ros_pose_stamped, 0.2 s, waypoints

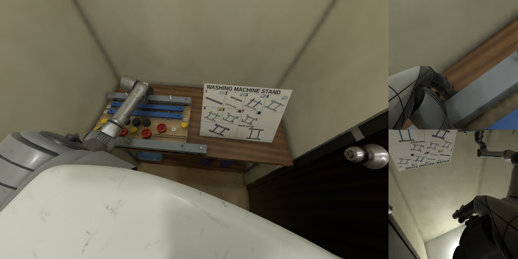R 80 -290 192, 44 -35 82, 52 85 9, 104, tips 9 -10 133, 25 112 135, 7 113 135, -11 113 131. L 622 560 42, 0 1 -100, -96 -29 0, 60, tips 12 -13 134, 25 -89 136, 7 -89 136, -11 -89 132. Base. Camera 115 28 718, 49 20 -85, 38 -93 0
right_pose: {position: {x: 0.0802, y: -0.2898, z: 0.1923}, orientation: {x: 0.119, y: 0.272, z: -0.244, w: 0.923}}
right_gripper: {position: 0.1037}
right_thumb: {thumb_x: 0.0087, thumb_y: -0.0101, thumb_z: 0.1330}
right_index: {index_x: 0.0249, index_y: 0.1124, index_z: 0.1349}
right_middle: {middle_x: 0.0065, middle_y: 0.1128, middle_z: 0.1353}
right_ring: {ring_x: -0.0114, ring_y: 0.1132, ring_z: 0.1313}
left_pose: {position: {x: 0.6220, y: 0.5603, z: 0.0424}, orientation: {x: -0.803, y: 0.596, z: 0.001, w: 0.004}}
left_gripper: {position: 0.0600}
left_thumb: {thumb_x: 0.0124, thumb_y: -0.0128, thumb_z: 0.1342}
left_index: {index_x: 0.0251, index_y: -0.0888, index_z: 0.1356}
left_middle: {middle_x: 0.0068, middle_y: -0.0892, middle_z: 0.1358}
left_ring: {ring_x: -0.0113, ring_y: -0.0892, ring_z: 0.1317}
base: {forward: 0.0000, left: 0.0000, turn_left: 0.000}

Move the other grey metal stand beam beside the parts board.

right_pose: {position: {x: 0.0803, y: -0.2900, z: 0.1922}, orientation: {x: 0.120, y: 0.272, z: -0.244, w: 0.923}}
right_thumb: {thumb_x: 0.0088, thumb_y: -0.0099, thumb_z: 0.1331}
right_index: {index_x: 0.0249, index_y: 0.1122, index_z: 0.1349}
right_middle: {middle_x: 0.0065, middle_y: 0.1127, middle_z: 0.1354}
right_ring: {ring_x: -0.0114, ring_y: 0.1130, ring_z: 0.1314}
left_pose: {position: {x: 0.6221, y: 0.5600, z: 0.0420}, orientation: {x: -0.803, y: 0.596, z: 0.001, w: 0.004}}
left_gripper: {position: 0.0580}
left_thumb: {thumb_x: 0.0124, thumb_y: -0.0139, thumb_z: 0.1342}
left_index: {index_x: 0.0251, index_y: -0.0868, index_z: 0.1356}
left_middle: {middle_x: 0.0068, middle_y: -0.0872, middle_z: 0.1358}
left_ring: {ring_x: -0.0113, ring_y: -0.0872, ring_z: 0.1317}
base: {forward: -0.0001, left: 0.0000, turn_left: 0.000}
